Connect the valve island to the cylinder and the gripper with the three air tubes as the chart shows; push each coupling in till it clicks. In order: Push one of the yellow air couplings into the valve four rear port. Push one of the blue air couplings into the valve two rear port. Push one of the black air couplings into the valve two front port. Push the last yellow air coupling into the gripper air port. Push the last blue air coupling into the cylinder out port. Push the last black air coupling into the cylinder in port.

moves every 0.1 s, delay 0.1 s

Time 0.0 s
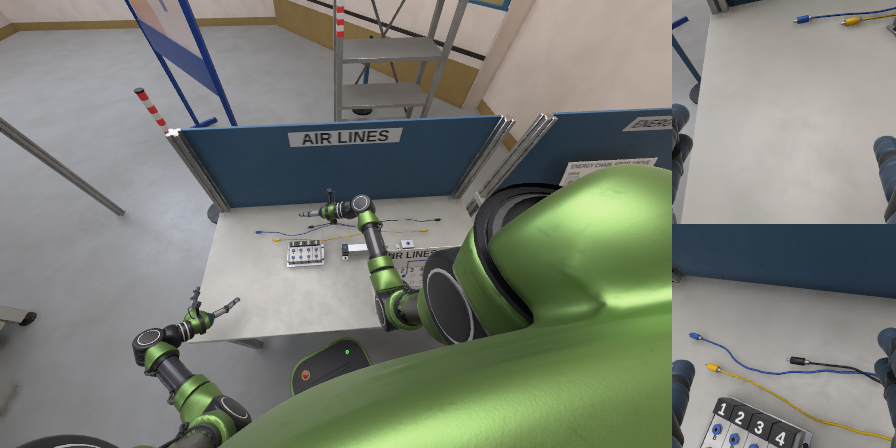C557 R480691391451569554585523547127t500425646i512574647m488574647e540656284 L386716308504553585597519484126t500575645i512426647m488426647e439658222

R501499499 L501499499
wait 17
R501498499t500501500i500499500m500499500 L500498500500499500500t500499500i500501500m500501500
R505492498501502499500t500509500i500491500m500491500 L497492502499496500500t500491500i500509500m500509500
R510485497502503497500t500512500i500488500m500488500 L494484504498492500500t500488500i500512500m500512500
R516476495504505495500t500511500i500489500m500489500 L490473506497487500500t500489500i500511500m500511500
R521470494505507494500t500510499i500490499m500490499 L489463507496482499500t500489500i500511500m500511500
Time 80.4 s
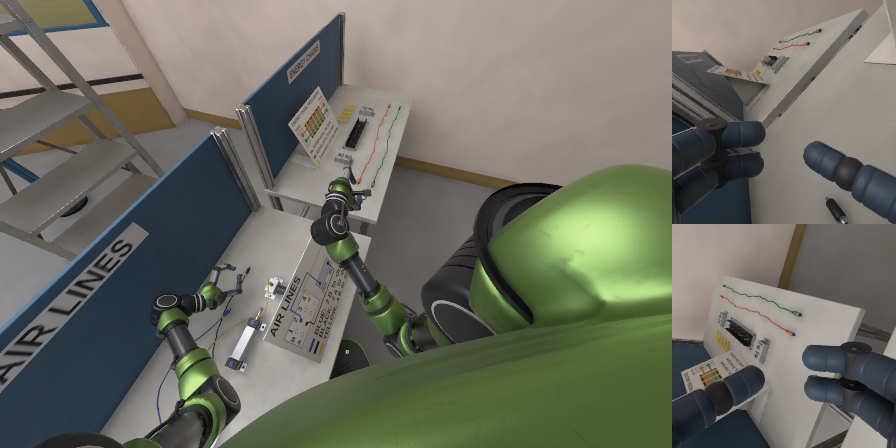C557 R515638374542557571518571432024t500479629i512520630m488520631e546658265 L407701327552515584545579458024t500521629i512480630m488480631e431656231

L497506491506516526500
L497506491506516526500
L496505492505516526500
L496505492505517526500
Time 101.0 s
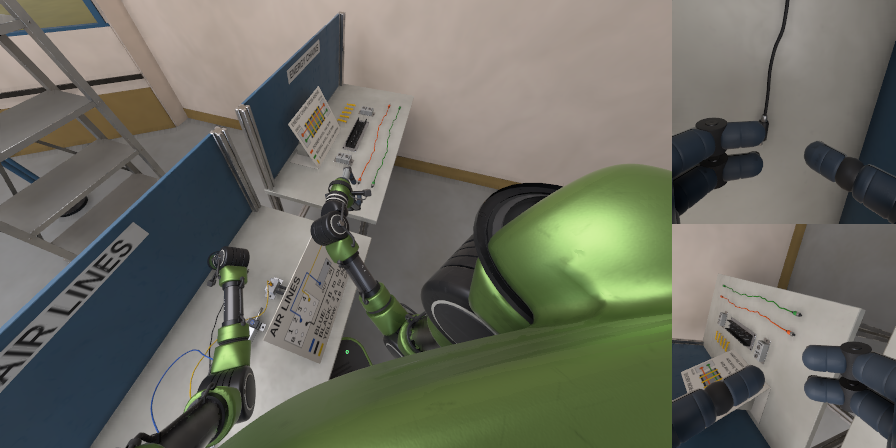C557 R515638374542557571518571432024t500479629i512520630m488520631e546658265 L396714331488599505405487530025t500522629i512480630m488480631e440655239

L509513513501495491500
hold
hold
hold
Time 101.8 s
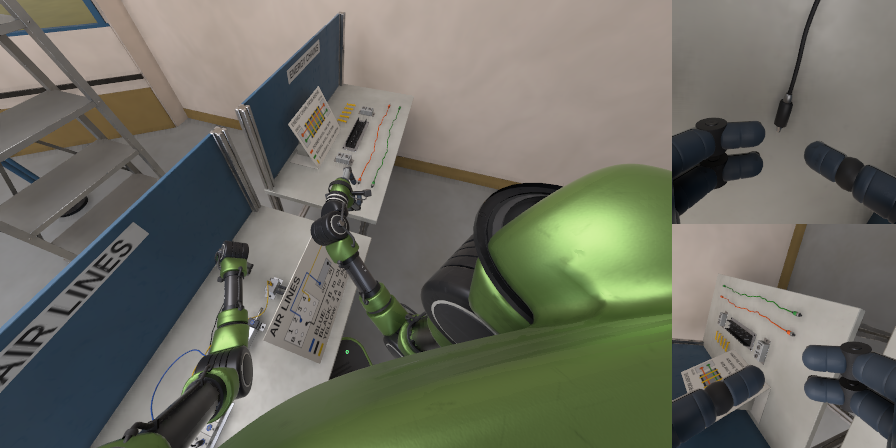C557 R515638374542557571518571432024t500479629i512520630m488520631e546658265 L400724337501600507403500524025t500522629i512480630m488480631e437653247

L500532497
L500526498501502500500
L500520498
L500516498
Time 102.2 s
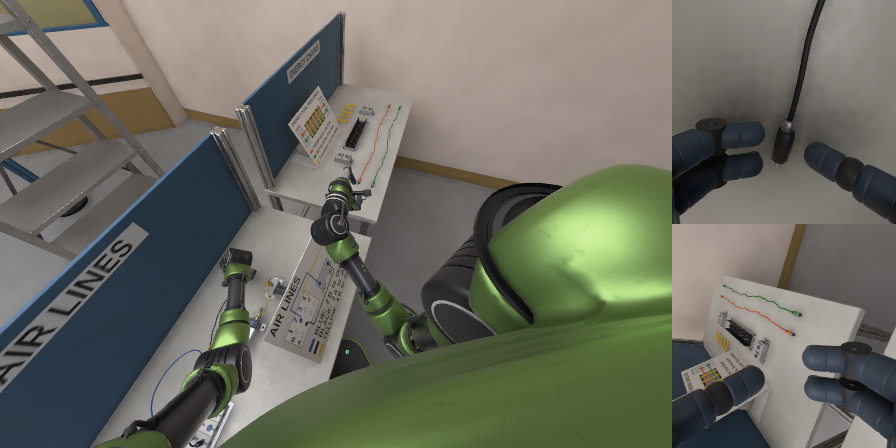C557 R515638374542557571518571432024t500479629i512520630m488520631e546658265 L400735337502600506404500527025t500522629i512480630m488480631e437652249

L500509499
Lt500500501
Li500500501
Lt500501502
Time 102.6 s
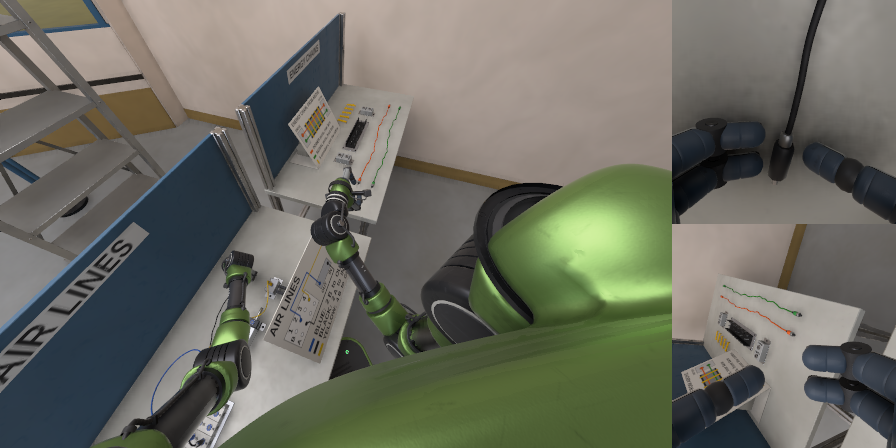C557 R515638374542557571518571432024t500479629i512520630m488520631e545658265 L399739337501600507404499528024t500521628i512480630m488480631e436652251

hold
L502505498t500498502i500503501m500504500
Lt500497501i500504501m500505500
Lt500497501i500504501m500505500
Lt500497501i500504501m500505500
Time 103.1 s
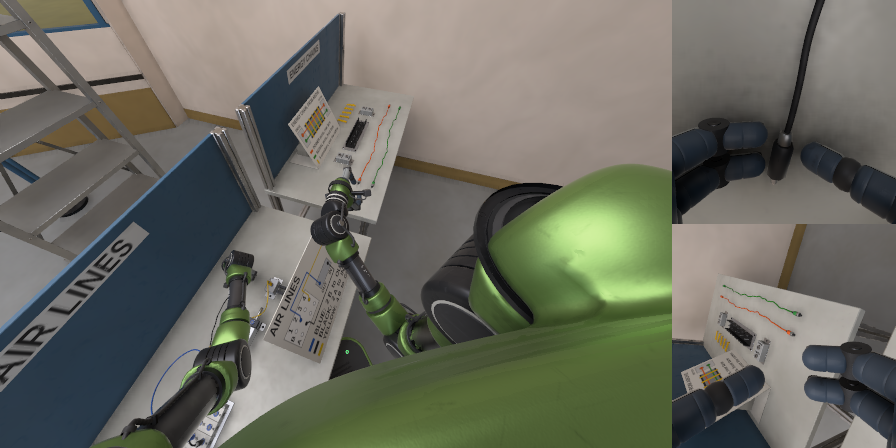C557 R515638375542557571518571432024t500479629i512520630m488520631e545658265 L399738337501600507404499528020t500519628i512482630m488482631e436652251

Lt500497501i500504501m500505500
Lt500497502i500504501m500505500
Lt500497502i500504501m500505500
Lt500502502i500504501m500500499
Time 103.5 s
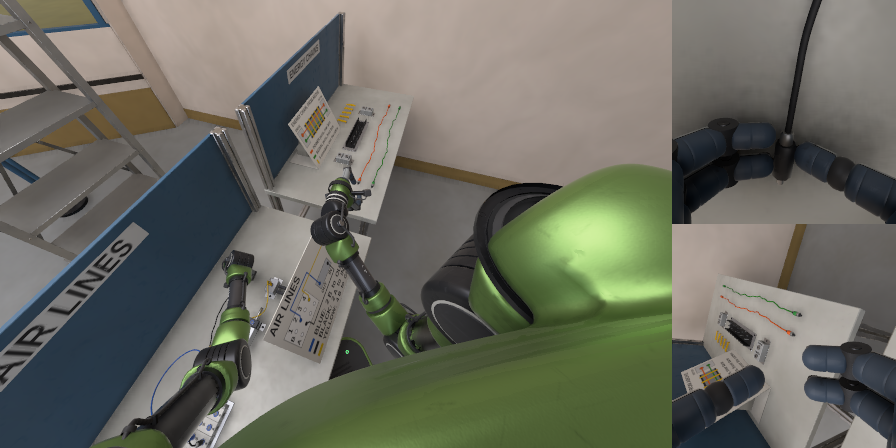C557 R515638375542557571518571432024t500479629i512520630m488520631e545658265 L399739337501600507404499528011t500515628i512487630m488487631e436652251

Lt500503501i500504500m500499499
Lt500499500i500501500m500503498
Lt500495498i500501499m500506498
Lt500492497i500503499m500508497
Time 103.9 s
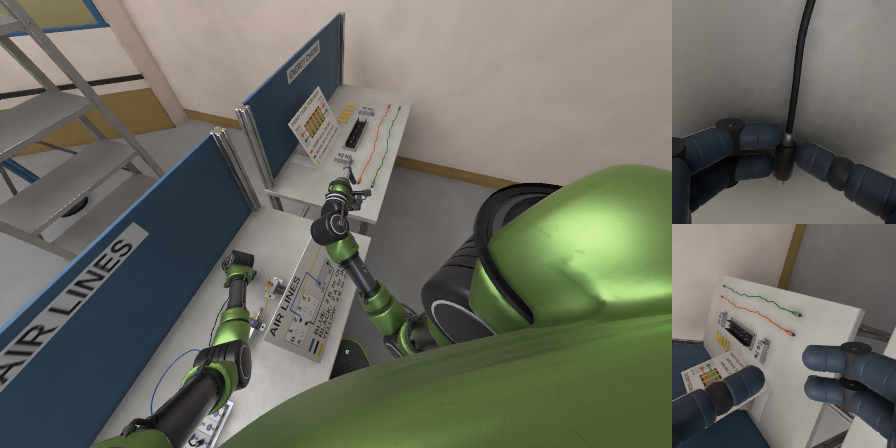C557 R515638375542557571518571432024t500479629i512520630m488520631e545658265 L399739337501600507404499528010t500515628i512490630m488487631e436652251

L501503497t500492496i500504498m500507497
L500494497t500493497
L499483497
L497470493501502503500
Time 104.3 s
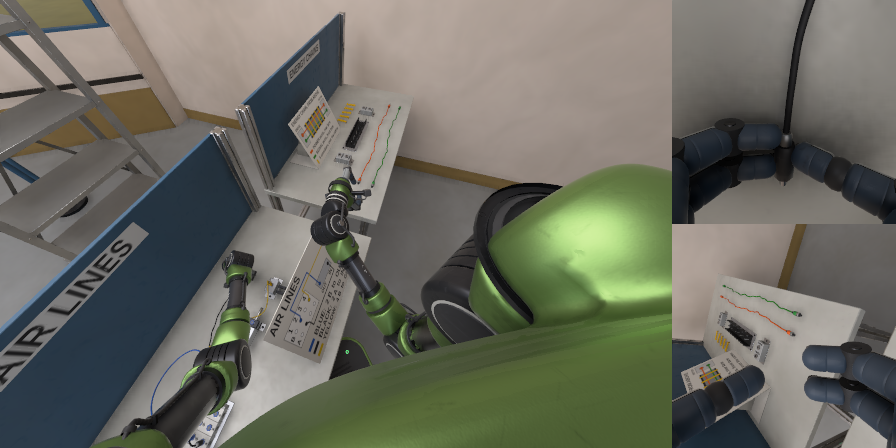C557 R515638374542557571518571432024t500479629i512520630m488520631e545658265 L399739337501600507404500528007t500513627i512490629m488489630e436652250

L493464484502504507500
L487465470503508513500
L482467459504510519500
L480467452504512522500
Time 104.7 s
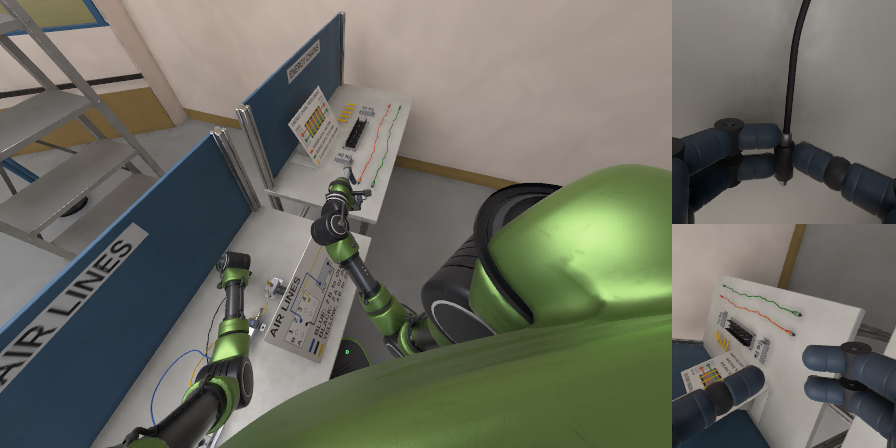C557 R516638374542557571518571432024t500479629i512520630m488520631e546658264 L397727332494599509406492532007t500513627i512490630m488489631e439655239

L481464451503511523500
L484460452502511522500
L487458453501510522500
L490456454500509521500
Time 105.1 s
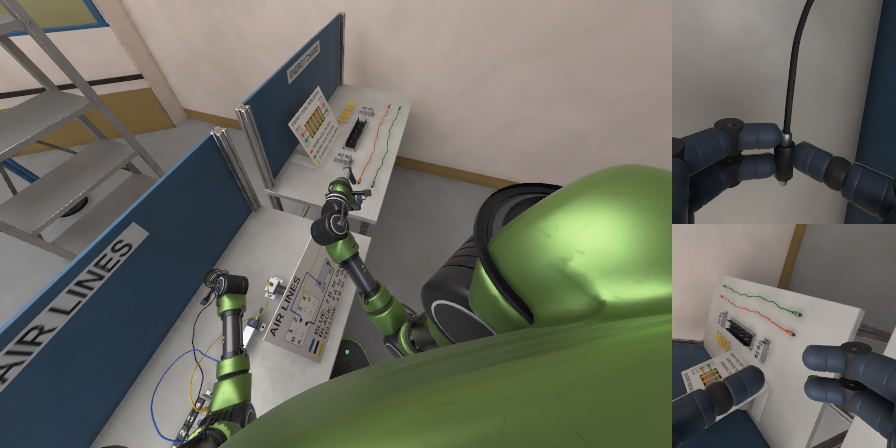C557 R515638374542557571518571432024t500479629i512520630m488520631e546658265 L390715316470594515417466544007t500513627i512489630m488489631e445658217

L492455454499509522500
L494454455498510522500
L496454455496510523500
L499456457494511524500
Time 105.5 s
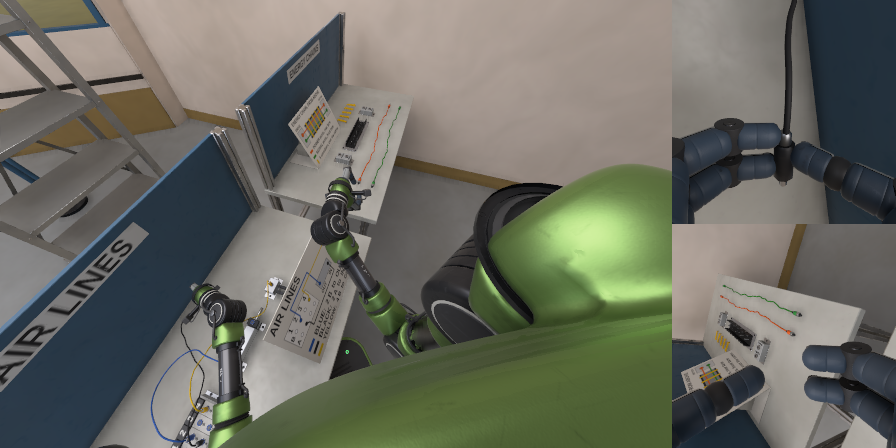C557 R515638375542557571518571432024t500479629i512520630m488520631e545658265 L386699300449584520434447553007t500513627i512489630m488489631e451655197

L502459460493512524500
L506467465491514523500
L509475470489514522500
L512485475487515521500
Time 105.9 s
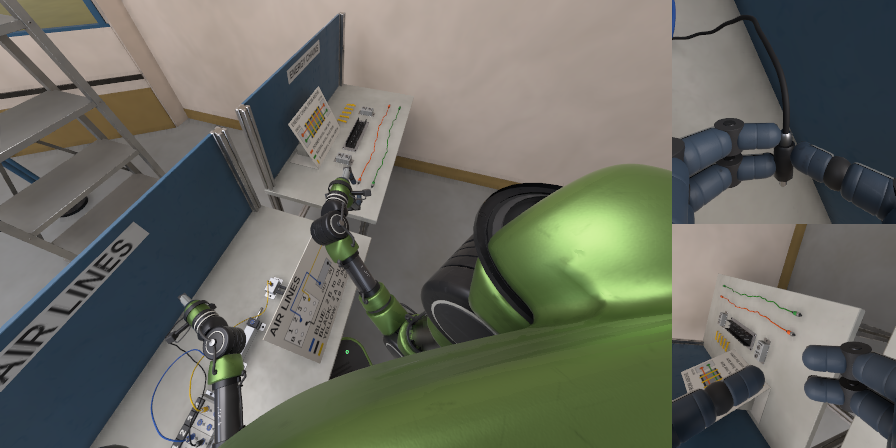C557 R515638375542557571518571432024t500479629i512520630m488520631e545658265 L386684286431568522459437566007t500513627i512489630m488489631e456649180

L514492480487515520500
L515500485486516519500t500494498i500505497m500507496
L516506490485516518500
L517511495485516518500
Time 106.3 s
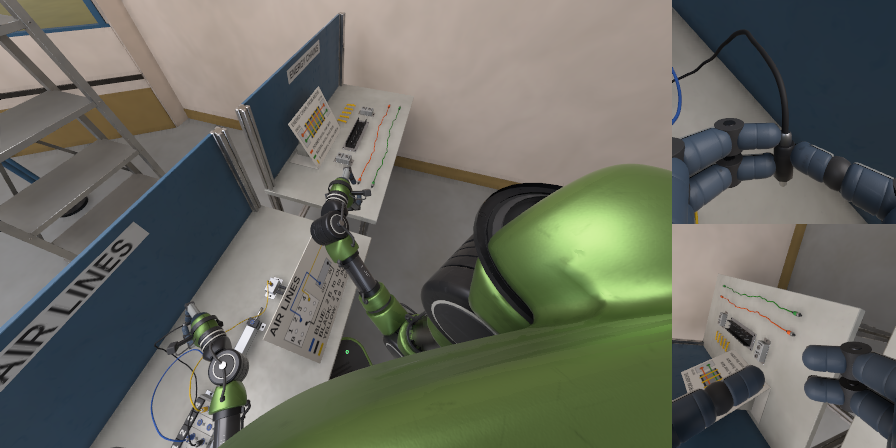C557 R515638375542557571518571432024t500479629i512520630m488520631e545658265 L390680279420554526488443581007t500513627i512489630m488489631e457642168

L518515499485515518500
L520518502486515518500
L520521505486515518500
L522523509487516519500
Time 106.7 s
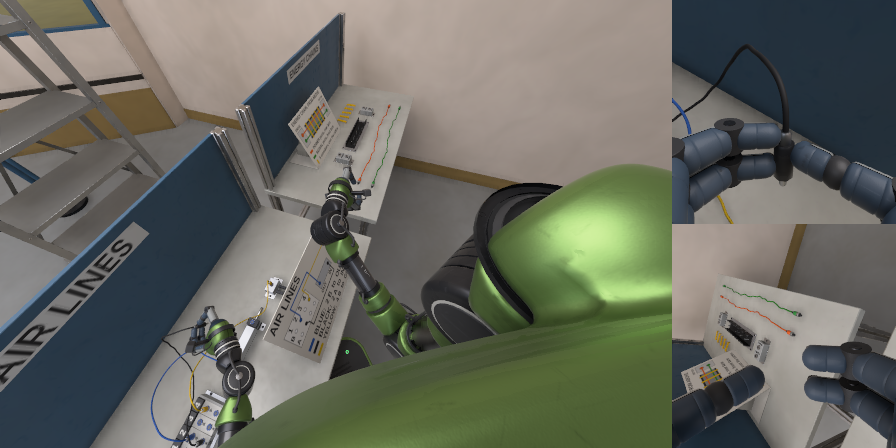C557 R515638375542557571518571432024t500479629i512520630m488520631e545658265 L396684278415540533516460590007t500513628i512489630m488489631e452639163

L523525512489516519500
L526525514490517519500
L528526514491518519500
L531525514492518520500
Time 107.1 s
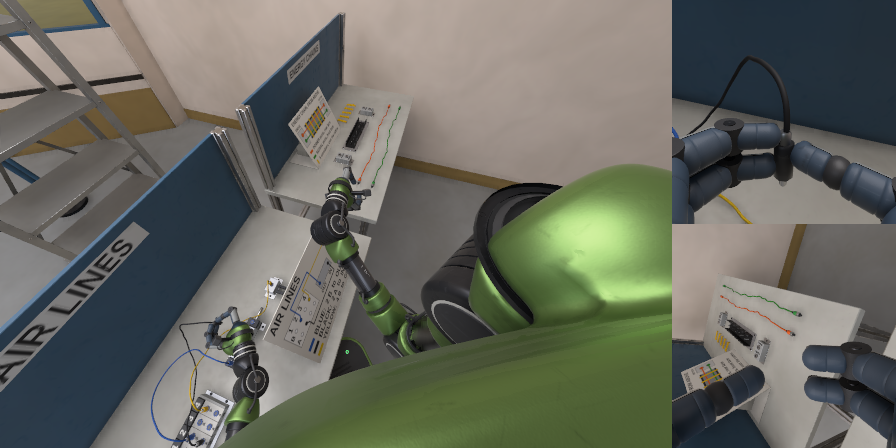C557 R515638375542557571518571432024t500479629i512520630m488520631e545658265 L403692281414528543538477590007t500513628i512489630m488489631e444641165

L533526513494518519500
L532529512495517517500
L528532509496515514500
L519532506497511509500
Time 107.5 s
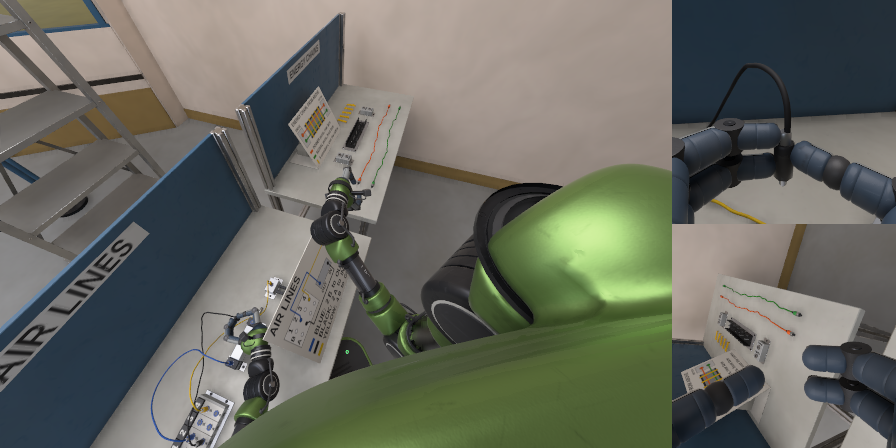C557 R515638375542557571518571432024t500479629i512520630m488520631e545658265 L415702287422510562562500579007t500513628i512489630m488489631e436645171

L511528502
L505518500
L502508499500501500500
L500502499
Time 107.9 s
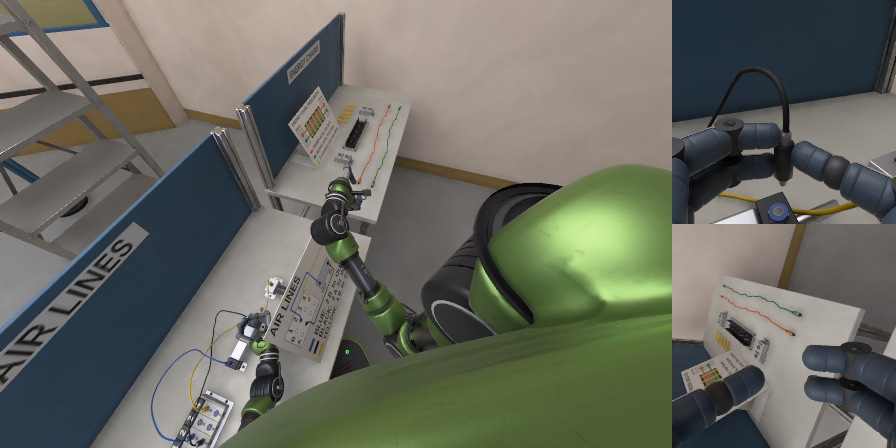C557 R515638375542557571518571432024t500479629i512520630m488520631e545658265 L420712289428506569569507572007t500513628i512490630m488489631e435648177

hold
hold
hold
hold
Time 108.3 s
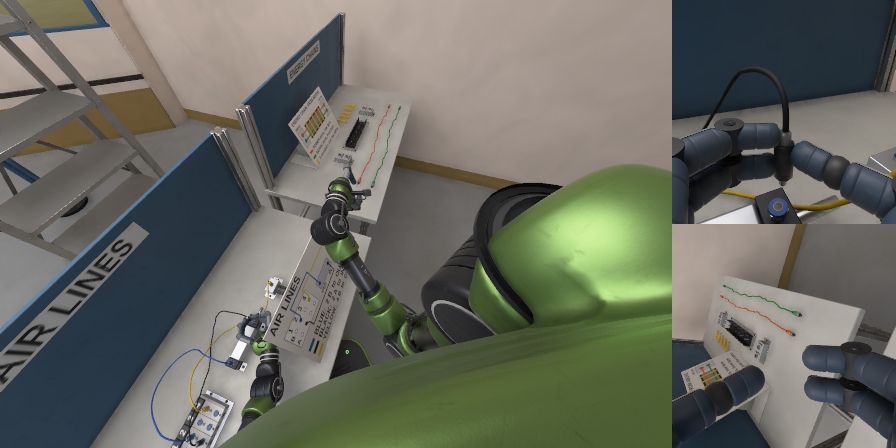C557 R515638375542557571518571432024t500479629i512520630m488520631e545658265 L420713289428506569569507572007t500513628i512489630m488489631e436648178

L500504498501500500500
L499509497502500500500
L499511497
L500510498
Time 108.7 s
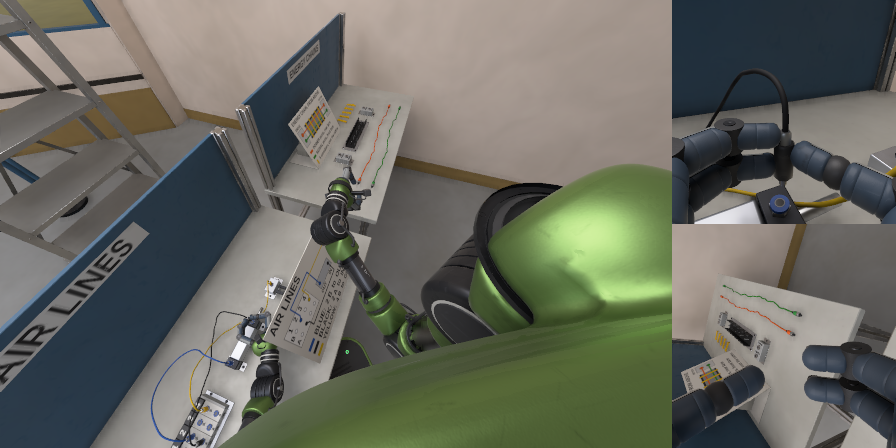C557 R515638375542557571518571432024t500479629i512520630m488520631e545658265 L420714289428505569569506572007t500513628i512490630m488489631e436648178

L500506499
hold
hold
L501500499
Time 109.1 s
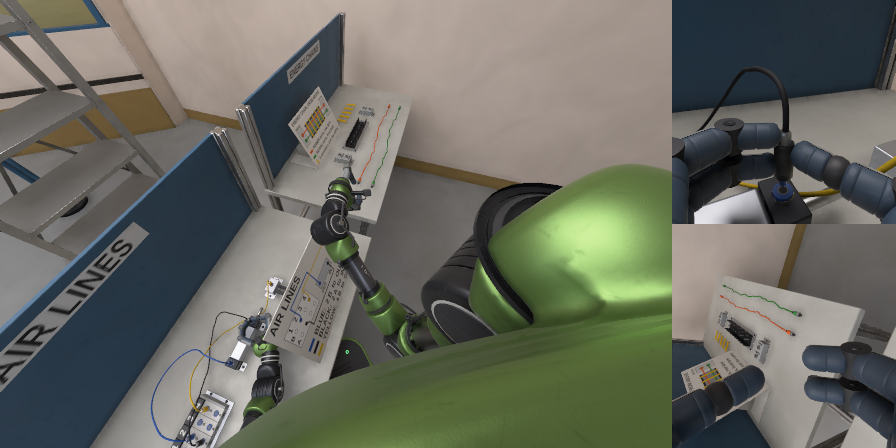C557 R515638375542557571518571432024t500479629i512520630m488520631e545658265 L420717288428505569569506572007t500513628i512490630m488489631e437649180

hold
hold
L500501499t500492495i500507496m500508496
L500502499t500488492i500510494m500512494
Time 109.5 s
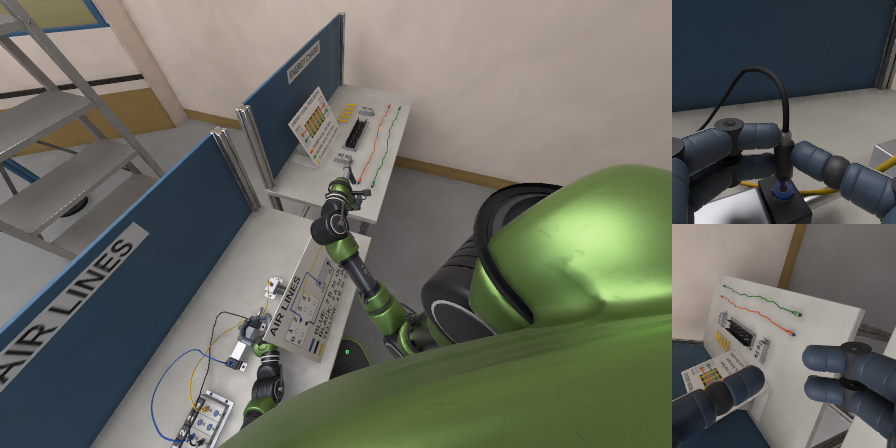C557 R515638375542557571518571432024t500479629i512520630m488520631e545658265 L420717288428505569569506572007t500513628i512490630m488489631e437649180

L500503499
L501504500t500487492i500511494m500513493
L501505500i500510495
L501506500
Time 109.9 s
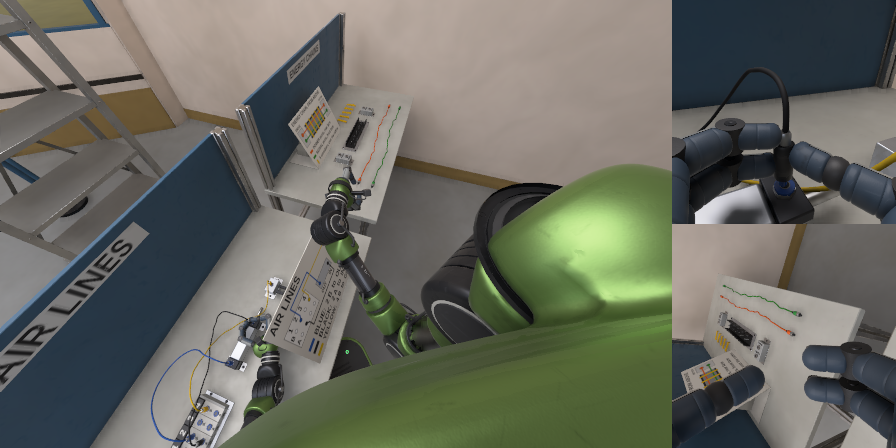C557 R515638375542557571518571432024t500479629i512520630m488520631e545658265 L420718288428505569569506572006t500512627i512490629m488489631e437650181

L501507499
L501509499
L500511499
L500512499
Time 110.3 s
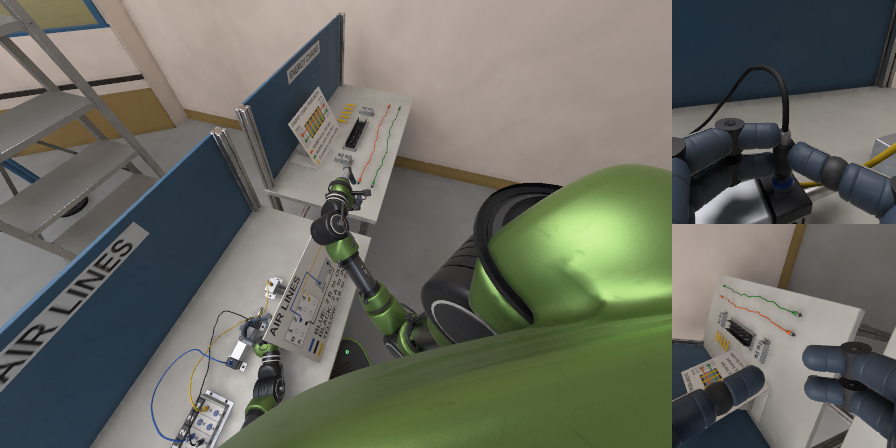C557 R515638375542557571518571432024t500479629i512520630m488520631e545658266 L420720289428504569569506572005t500511626i512490630m488488632e437650183

hold
hold
hold
L499502498
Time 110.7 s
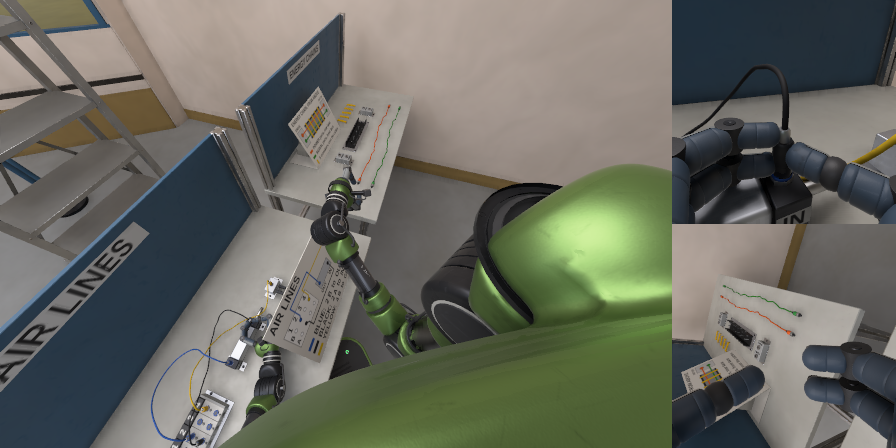C557 R515638375542557571518571432024t500479629i512520630m488520631e545658266 L420721289428504569569505572004t500510626i512489630m488488632e437651184

L499499497
L500498498
Li500512493m500514492
L500501498
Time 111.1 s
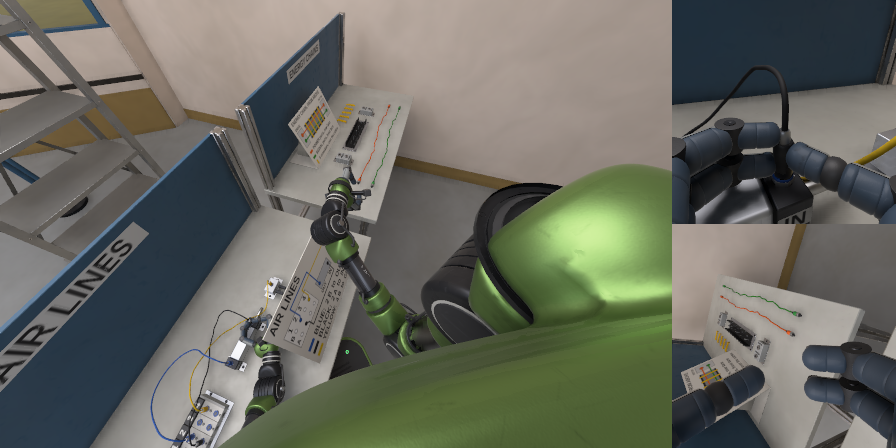C557 R515638375542557571518571432024t500479629i512520630m488520631e545658265 L420721288428505569569506572004t500510626i512489631m488489632e437650183

L500504498
hold
hold
hold
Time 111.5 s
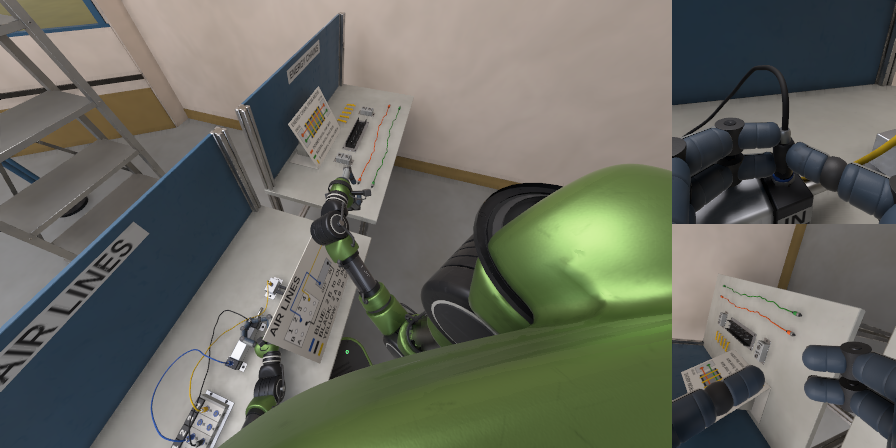C557 R515638375542557571518571432024t500479629i512520630m488520631e545658266 L420721288428504569569505572004t500510626i512490631m488489632e437651184

hold
L500501498t500491495i500510494m500512493
L500499498500500500500t500498499i500502497m500504496
L504497496501500500500t500507502i500494499m500495498
L509495493t500510503i500491500m500491499
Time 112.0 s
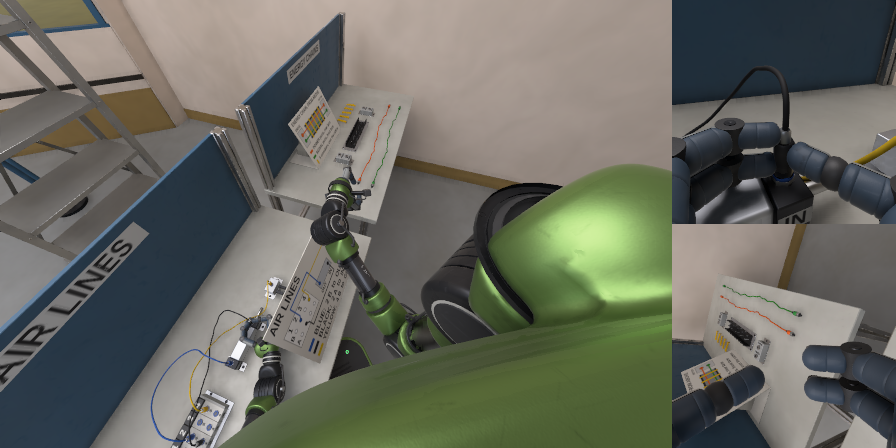C557 R515638375542557571518571432024t500479629i512520630m488520631e545658265 L420721288428505569569505572005t500511626i512489630m488489631e437651183

L513492488t500511503i500489501m500490500
L513488485t500506502i500494501
L510476486499499501500m500498501
L506462487499498502500
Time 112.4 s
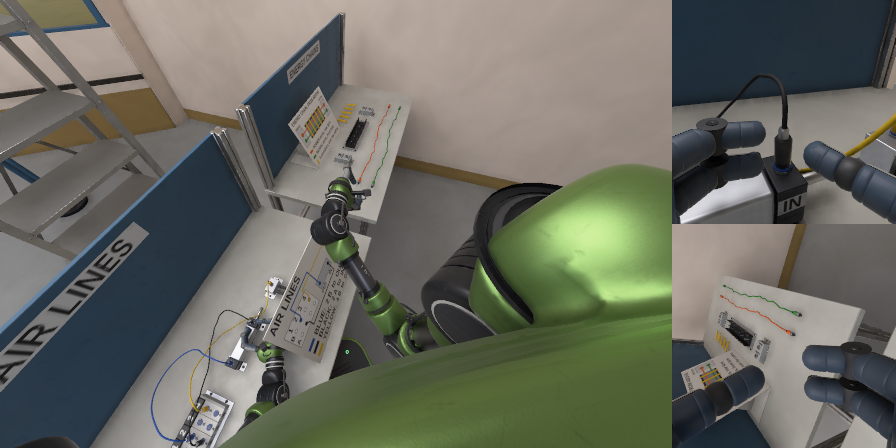C557 R515638375542557571518571432024t500479629i512520630m488520631e545658265 L424717284428504569569505572025t500521629i512480630m488480630e426649184

L495453485499496504500m500501500
L484452481499493507500
L474453477499490510500
L469455474499488511500
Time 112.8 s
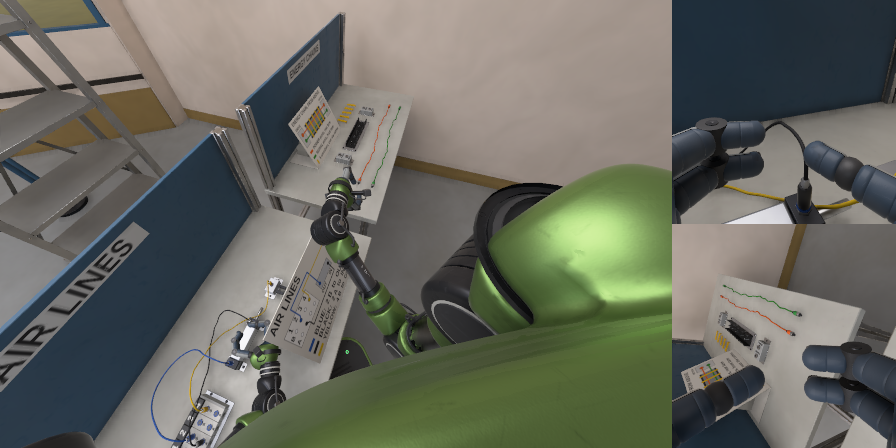C557 R515638375542557571518571432024t500479629i512520630m488520631e546658265 L422701278424501565565510576024t500521630i512480630m488480631e412643180

L466455473501484508500
L466455474504481504500
L469457475508477499500
L472460476510475495500
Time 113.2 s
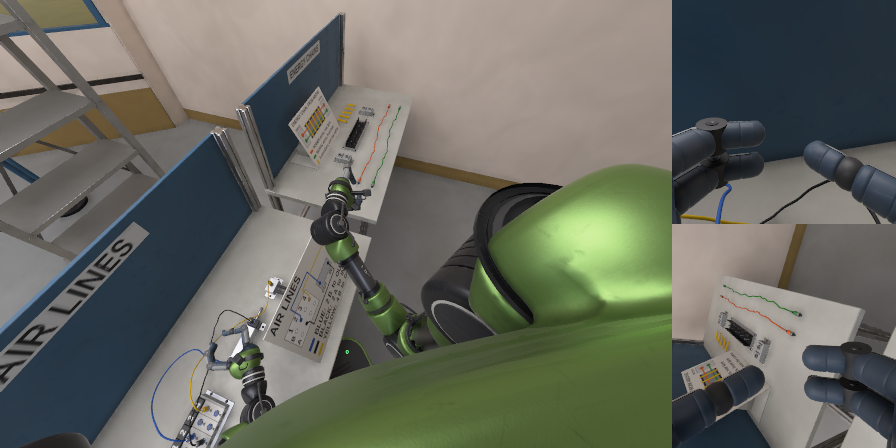C557 R515638375542557571518571432024t500479629i512520630m488520631e546658266 L409685269413494548547513587024t500521630i512480630m488480631e409636170

L477467477512474491500
L481473478513474489500
L487479480514474488500
L491482482515475487500
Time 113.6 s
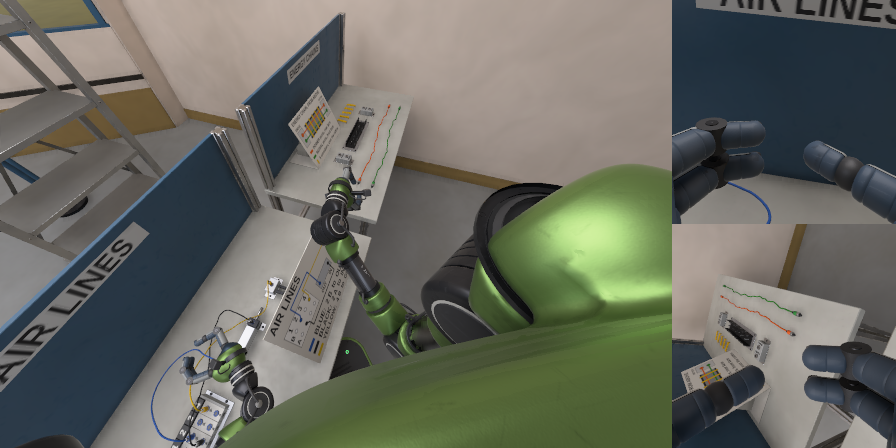C557 R515638375542557571518571432024t500479629i512520630m488520631e545658265 L400674260402500518518496598024t500521630i512480630m488480631e413635166

L495484484515475487500
L498485485515476486500
L502487487514476486500
L505488489514477486500
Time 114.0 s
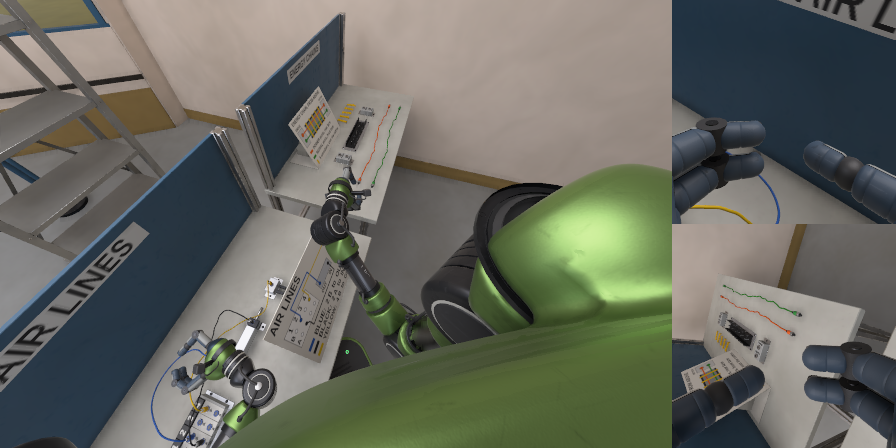C557 R515638375542557571518571432024t500479629i512520630m488520631e545658265 L398668253402517489486477596024t500521630i512480630m488480631e419638167

L508490491514477485500
L510490493515477485500
L512490495515478484500
L514491497514479485500
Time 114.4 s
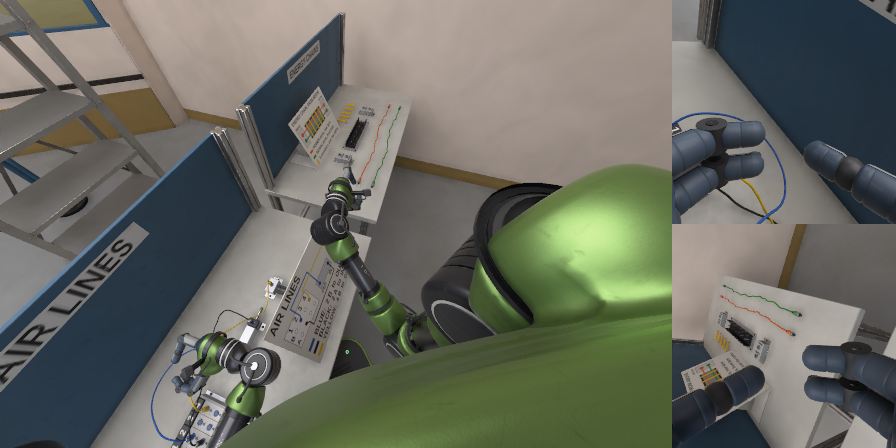C557 R515638375542557571518571432024t500479629i512520630m488520631e545658265 L401665249413538468454467583024t500521630i512480630m488480631e426643172

L513492498512483487500
L511494499509487490500
L507496499505492494500
hold
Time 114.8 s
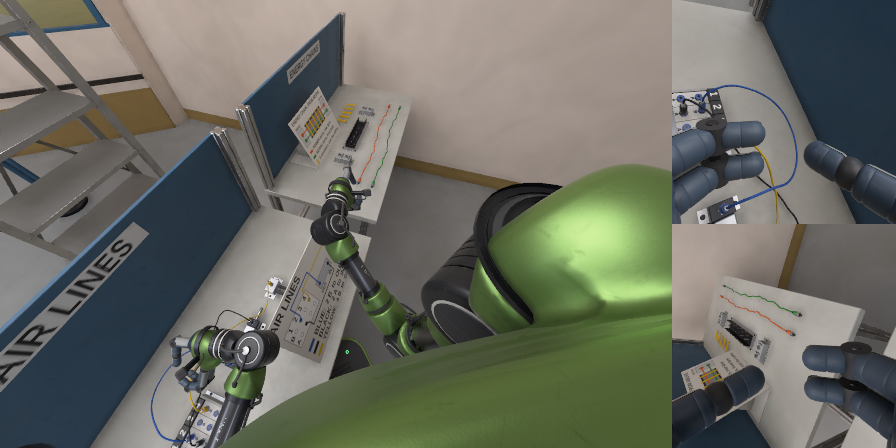C557 R515638375542557571518571432024t500479629i512520630m488520631e545658265 L406663249428556458434465566024t500521630i512480630m488480631e431648178

hold
L500500499
hold
hold
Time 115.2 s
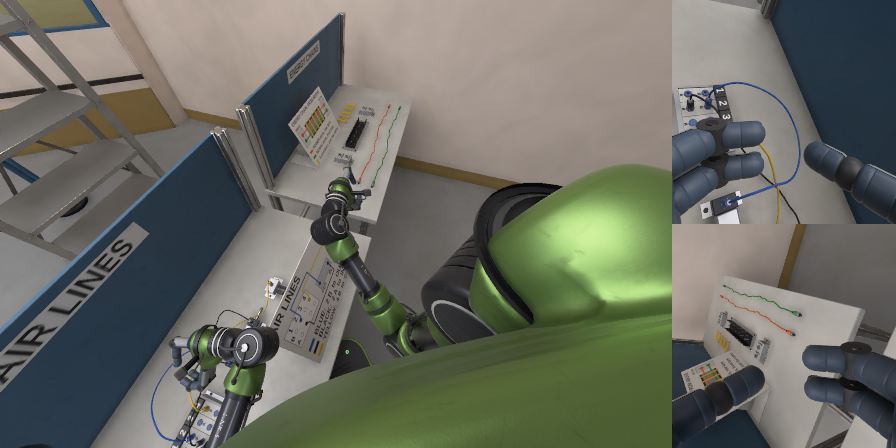C557 R515638375542557571518571432024t500479629i512520630m488520631e545658265 L406663249430557457432465565024t500521630i512480630m488480631e433648179

hold
hold
hold
hold
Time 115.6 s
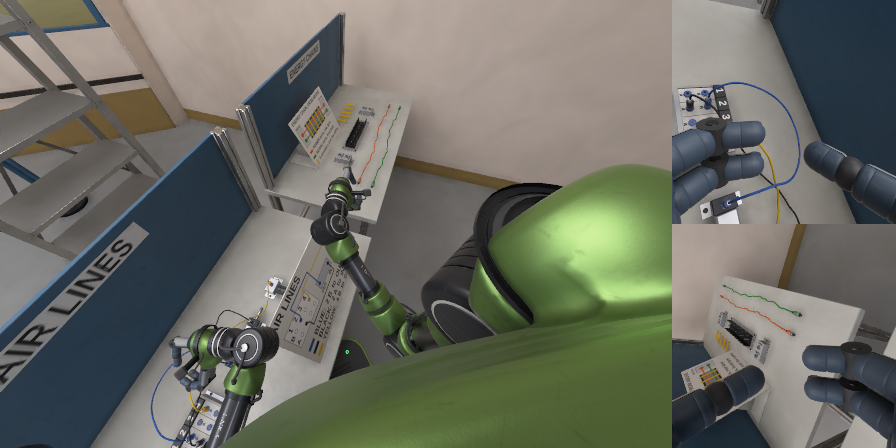C557 R515638375542557571518571432024t500479629i512520630m488520631e545658265 L406663249430557457432465565024t500521630i512480630m488480631e433648179

hold
hold
hold
hold
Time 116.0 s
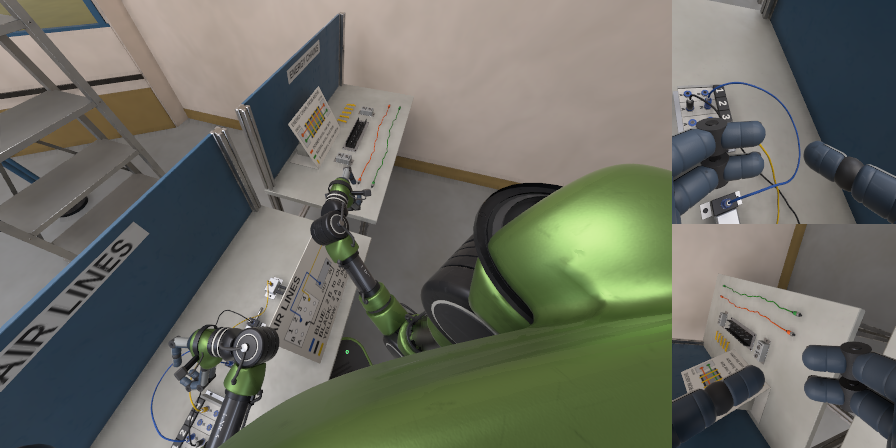C557 R515638375542557571518571432024t500479629i512520630m488520631e545658265 L406663249430557457432465565024t500521630i512480630m488480631e433648179

done
